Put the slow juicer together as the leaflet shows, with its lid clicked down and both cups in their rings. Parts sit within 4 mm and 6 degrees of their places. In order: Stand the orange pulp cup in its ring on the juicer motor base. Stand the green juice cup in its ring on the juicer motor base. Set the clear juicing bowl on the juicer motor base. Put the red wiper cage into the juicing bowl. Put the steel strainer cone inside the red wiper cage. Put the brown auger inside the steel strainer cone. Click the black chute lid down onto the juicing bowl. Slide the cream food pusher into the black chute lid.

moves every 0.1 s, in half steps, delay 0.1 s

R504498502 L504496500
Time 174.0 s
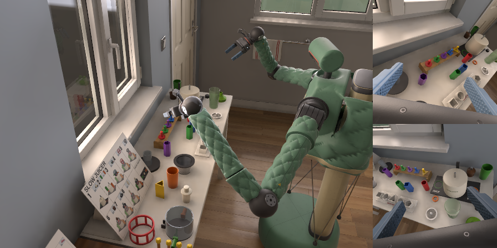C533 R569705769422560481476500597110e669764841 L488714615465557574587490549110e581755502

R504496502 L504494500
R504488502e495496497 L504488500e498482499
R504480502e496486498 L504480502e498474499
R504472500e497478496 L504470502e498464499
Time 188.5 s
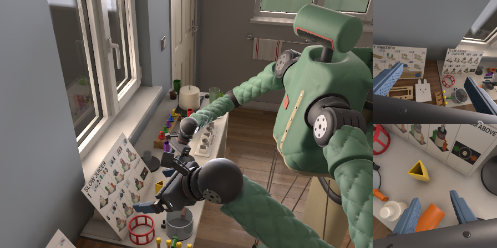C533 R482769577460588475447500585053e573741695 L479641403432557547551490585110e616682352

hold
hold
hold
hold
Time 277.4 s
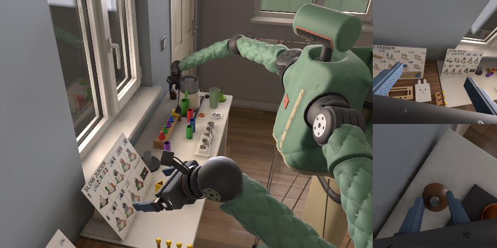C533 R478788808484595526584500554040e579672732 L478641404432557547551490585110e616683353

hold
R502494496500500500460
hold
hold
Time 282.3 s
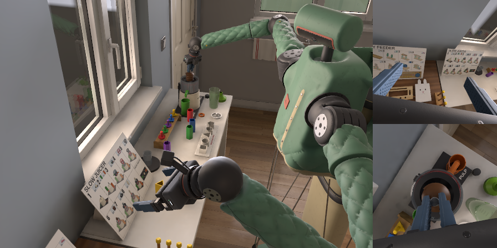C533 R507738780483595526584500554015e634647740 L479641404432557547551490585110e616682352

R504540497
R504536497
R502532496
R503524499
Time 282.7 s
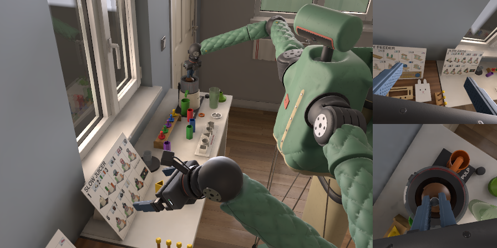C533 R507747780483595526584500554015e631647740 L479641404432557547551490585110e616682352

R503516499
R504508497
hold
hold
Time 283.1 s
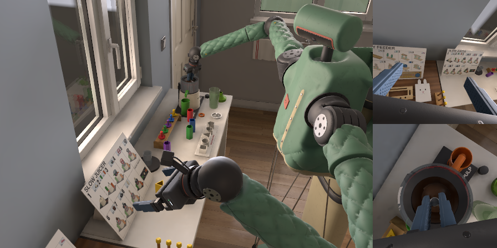C533 R507752780483595526584500554015e629648740 L479641404432557547551490585110e616682352

hold
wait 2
R500496500
hold
R501496498
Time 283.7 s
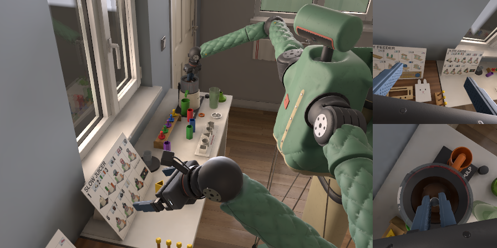C533 R507752780483595526584500554015e629648740 L479641404432557547551490585110e616682352

hold
hold
R501498498500500500517
hold
hold
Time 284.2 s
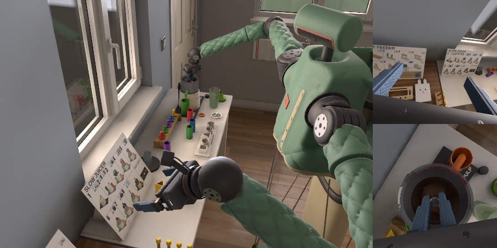C533 R507752780483595526584500554025e629648740 L479641404432557547551490585110e616682352

hold
R504482497
R504456495
R500440482502498501500
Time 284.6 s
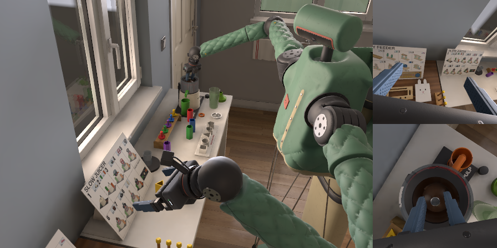C533 R507750780483595526584500554032e629648740 L478641404432557547551490585110e616682352

R492438461502496501500
R480454435502490501538e502508501
R470476415502486501500
R463494402503484504500
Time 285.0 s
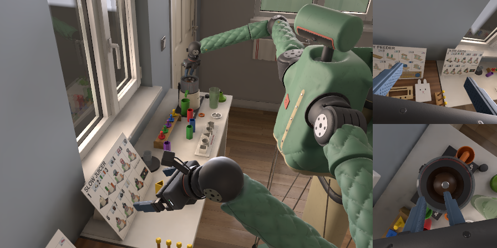C533 R504740770481595526581500558042e633647740 L479641404432557547551490585110e616682352

R462502400503484504500
R463506398504482502500
R463510398504482502500
R463510398501482503500
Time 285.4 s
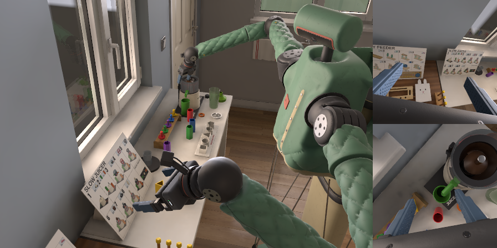C533 R496741748476594526573499568070e629648740 L478641404432557547551490585110e616682352

R463512400501482503500
R464514399503484504500
R463514398503484504500
R463514398501482503500
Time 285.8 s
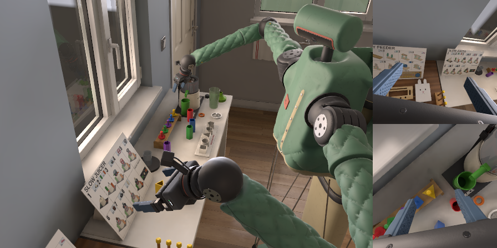C533 R488744727471593525565500576070e621650741 L479641404432557547551490585110e616682352

R463516398501482503500
R463518398503482504500
R463518400503484504500
R463518400500484504500
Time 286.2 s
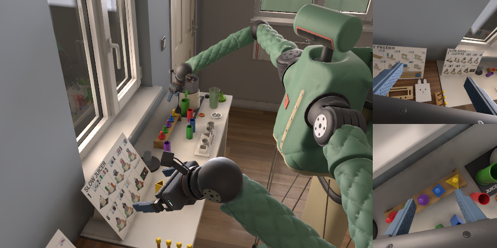C533 R479749705466592522554499584070e609654740 L479641404432557547551490585110e616682352

R464518403500482504500e421522489
R465520401501482503500
R463518400503482504500
R465524401503484504500
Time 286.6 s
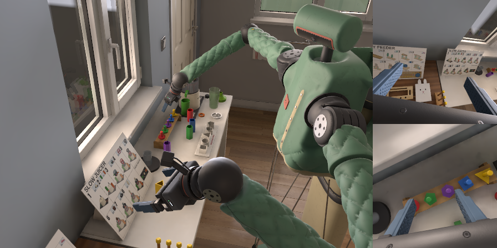C533 R471753684462591518543500590070e594658738 L479641403432557547551490585110e616683352

R463524400500484504500
R463522400500482504500
R463524400500482504500
R463526400500482504500e411528464
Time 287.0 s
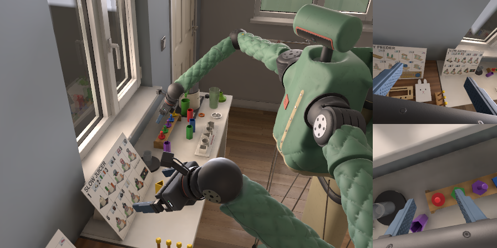C533 R463759662457589514531500595070e578664733 L479641403432557547551490585110e616683352

R464526403500482504500
R465524406500484504500
R465528401500484504500
R464528403500482504500e416534449
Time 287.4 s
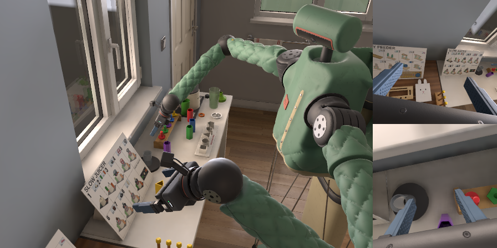C533 R455765641453588509519500598070e562670726 L479641403432557547551490585110e616683352

R465528406501482503500e418532445
R471524417501486503500e429532448
R477520431500488504500e447528459
R488514461498492504500e466518473
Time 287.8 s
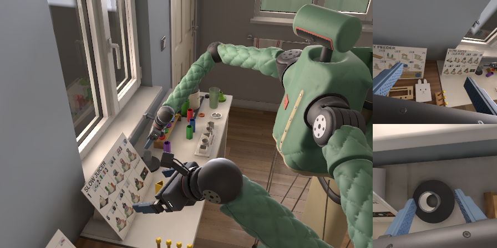C533 R448771621451587504507499600070e547677715 L478641403432557547551490585110e616683353

R496504485
hold
R503498504500500500500
hold
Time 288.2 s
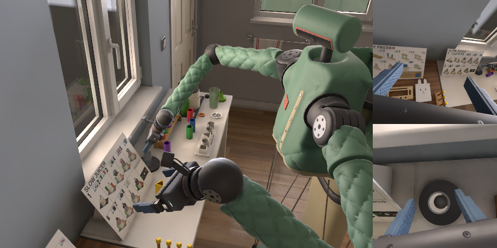C533 R447772617450586502505500600070e543679713 L479641403432557547551490585110e616683353

R501508503
R499526502
R499540502
R500546504
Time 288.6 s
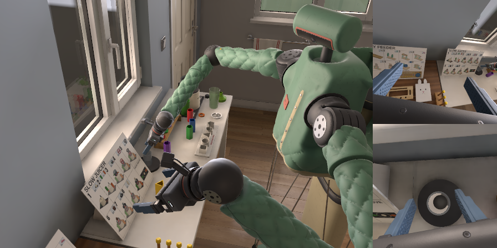C533 R446776617450586502505500600070e543680712 L479641403432557547551490585110e616683352

R501550503
R500550504e484522481
R501550503e483520481
R498548504
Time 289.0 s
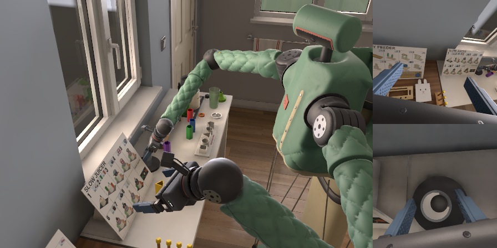C533 R446788618450586502505500600070e542685709 L479641403432557547551490585110e616683352

R499546502
R499542502
R503530504
R501510503
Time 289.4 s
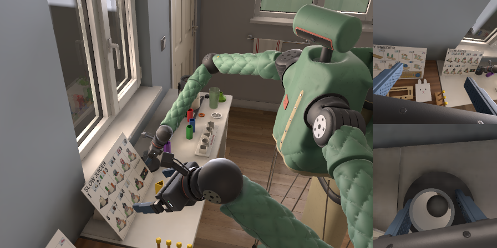C533 R445798618450587502505500600070e540690707 L479641403432557547551490585110e616683352

hold
R502498501
R504498502500500500460
R504498502500500500460
R502498501500500500460
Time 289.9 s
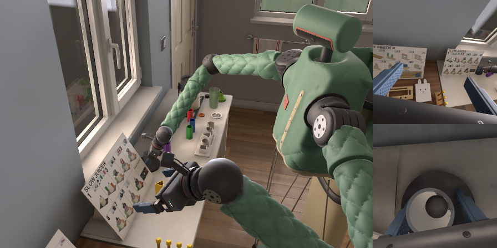C533 R446798618450586502505500600070e540691706 L479641403432557547551490585110e616683353

R501498503500500500460
R501498503500500500460
R502498501500500500490
R502488501500500500490
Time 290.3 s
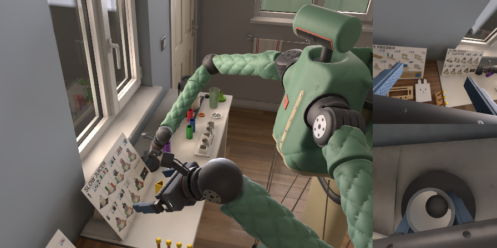C533 R445798618450586502505500600047e540691706 L479641403432557547551490585110e616683352

R502472501500500500490
R501454503e494478504
R503442504e495470506
R503438504
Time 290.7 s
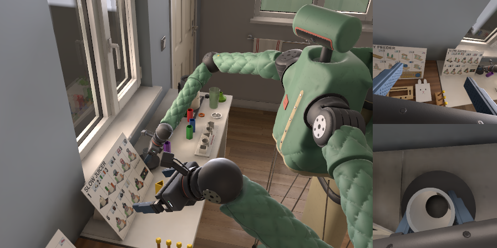C533 R445792618450586503505500600047e541689708 L479641403432557547551490585110e616683352

R502450501
R502470501
R501486503
hold
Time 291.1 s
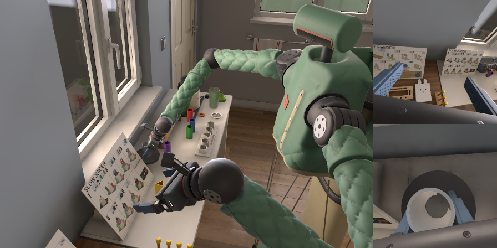C533 R446783618450587503505500600047e542684710 L479641403432557547551490585110e616683353

hold
hold
hold
hold
R505498504
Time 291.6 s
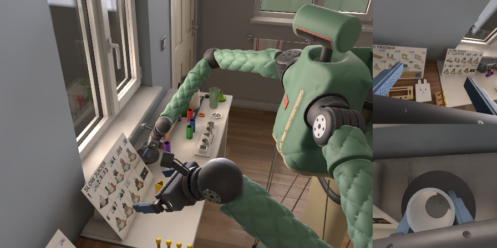C533 R445783618450587503505500600047e542684710 L479641403432557547551490585110e616683353

hold
hold
hold
R506474514500504500500
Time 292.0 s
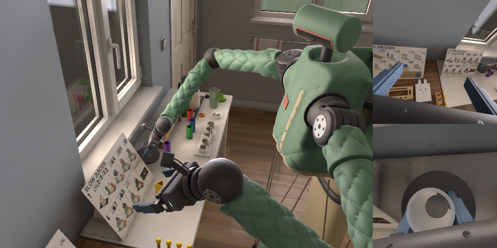C533 R446784619450587503505500600047e542684710 L479641403432557547551490585110e616683353

R511446528500508500500
R520428550500512500500e528466529
R526426570500516500500e540458537
R533432584500516500500e552460540
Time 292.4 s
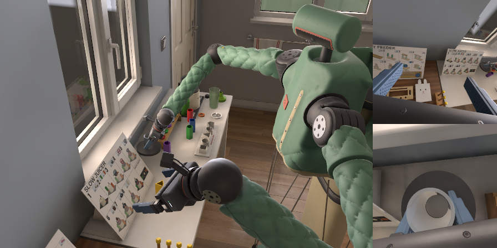C533 R448772626450586506512500599047e547679715 L478641403432557547551490585110e616683353

R535440590500516500500e562464543
R536450595500518500500e563468539
R537454600500518500500e565470536
R538456600500516500500e569466536
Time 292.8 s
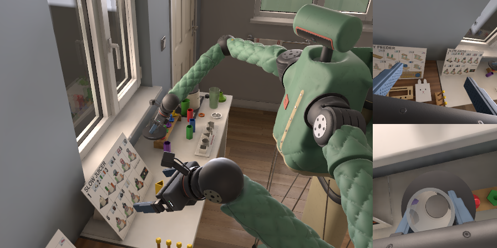C533 R455761646451586512524500597047e561670725 L479641403432557547551490585110e616683353

R539460603500516500500
R538464600500516500500
R539468603500518500500
R540468606500518500500
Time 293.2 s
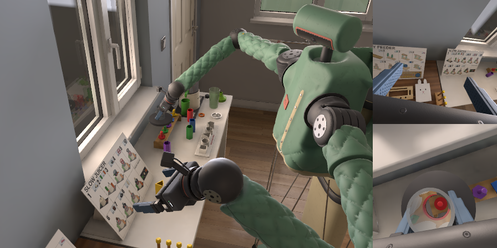C533 R463753667453587518536500593047e579663733 L479641403432557547551490585110e616683352

R542470607500516500500
R541474604500516500500
R539476603500516500500
R541476604500518500500
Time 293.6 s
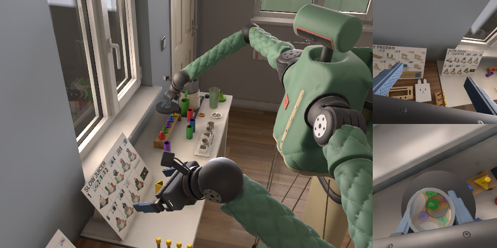C533 R471747690456587523547500588047e596658738 L479641403432557547551490585110e616683352

R540476601500518500500
R540478601500516500500
R542478607502516501500
R541480604502516501500
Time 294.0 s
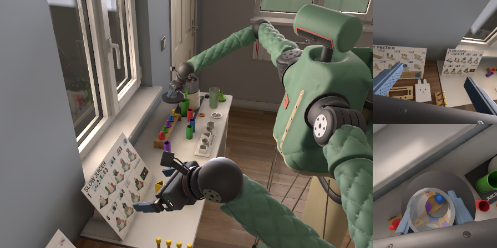C533 R480743713459587529558500582047e611653740 L479641404432557547551490585110e616683352

R542482602500518500500e547490503
R541484604500518500500e544492501
R543484605500516500500e540494499
R542484602500516500500e534492499
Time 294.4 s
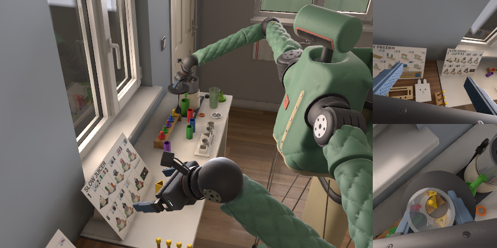C533 R488740735463587534568500574047e624649740 L479641404432557547551490585110e616683352

R543488605500518500500e532492498
R543488605502518501500e523494498
R541490600503516499500e519496498
R534490583500512500500
